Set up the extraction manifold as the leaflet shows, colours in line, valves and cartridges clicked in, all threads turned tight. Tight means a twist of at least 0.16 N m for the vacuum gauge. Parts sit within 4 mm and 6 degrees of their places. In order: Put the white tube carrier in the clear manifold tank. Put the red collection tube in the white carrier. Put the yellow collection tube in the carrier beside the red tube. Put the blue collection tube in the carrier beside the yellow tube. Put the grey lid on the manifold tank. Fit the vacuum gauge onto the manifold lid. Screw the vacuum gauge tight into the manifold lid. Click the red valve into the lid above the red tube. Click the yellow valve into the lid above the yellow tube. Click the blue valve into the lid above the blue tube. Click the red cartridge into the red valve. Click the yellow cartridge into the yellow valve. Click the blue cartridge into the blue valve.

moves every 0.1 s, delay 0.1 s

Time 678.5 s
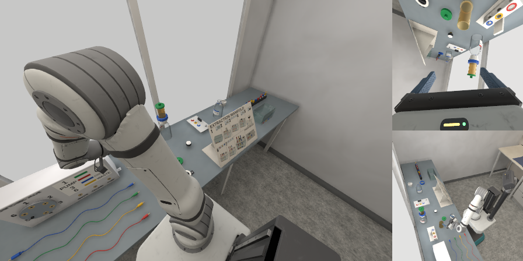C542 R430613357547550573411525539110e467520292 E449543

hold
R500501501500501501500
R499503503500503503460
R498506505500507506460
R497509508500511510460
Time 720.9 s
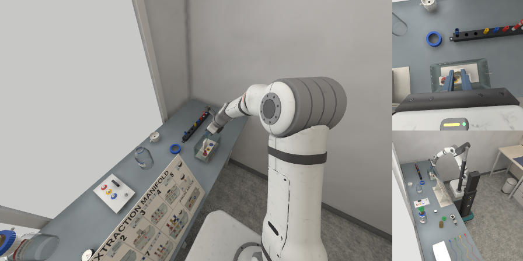C545 R517648383464590523554500584016e544533300 E533546

R507530486500498499500
R503526494
R501518498
R500509500
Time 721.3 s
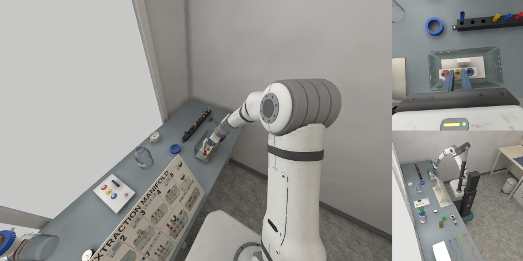C545 R519659379464591523553499585016e545536304 E533546

hold
R500500500
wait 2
R500501499
R499503499
R499506499
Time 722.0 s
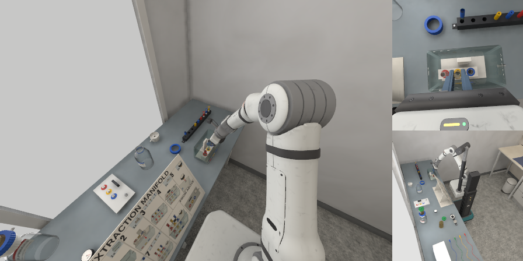C545 R519660379464591523553500585016e545536304 E533546

R499508500
R500510500
R500512500
R500517500
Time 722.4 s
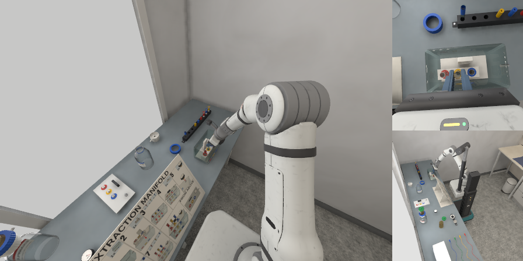C545 R519664379464591523553499585016e544538307 E533546

R500520500
R500517501
R500512500
hold
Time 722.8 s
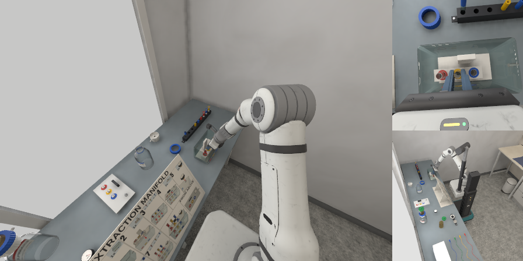C545 R519671379464591523553500585016e544542311 E533546

R500502499
hold
hold
R500501500499500500505
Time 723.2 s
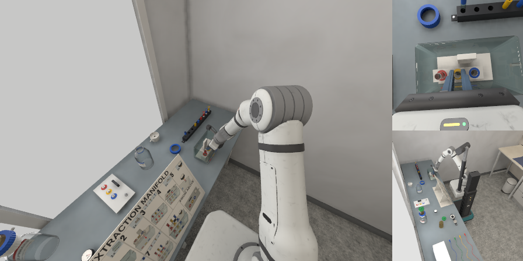C545 R519672379464591523553499585016e544543311 E533546

hold
hold
hold
hold
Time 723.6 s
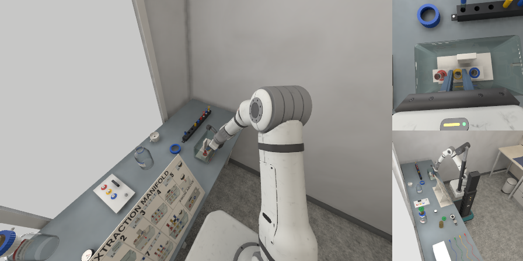C545 R519672379464591522553500585021e544543312 E533546

hold
hold
hold
hold
R500491500
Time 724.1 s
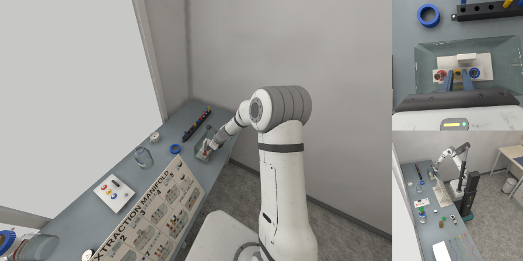C545 R519672379464591522553500585021e544543312 E533546

R500482500
R498475500
R495474504
R484478514
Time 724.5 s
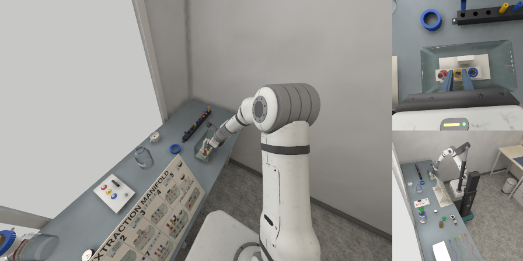C545 R518664379464591522553500585021e544538307 E533546

R473484523
R464490530
R460494533500500500508
R459499535
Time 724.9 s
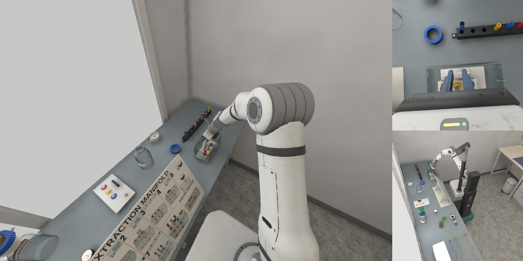C545 R506658390464591522553500585021e537542310 E533546

R458503536
R458507536
R460509535
R466510529
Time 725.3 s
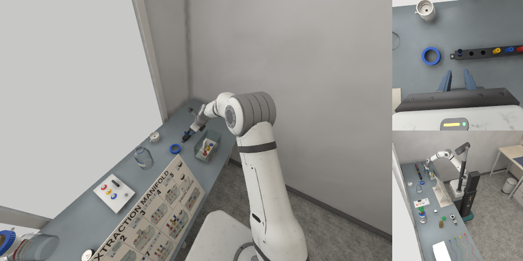C545 R489660405465591522553500585029e528555319 E533546

R475511521
R486512511
R495513505
R500508501
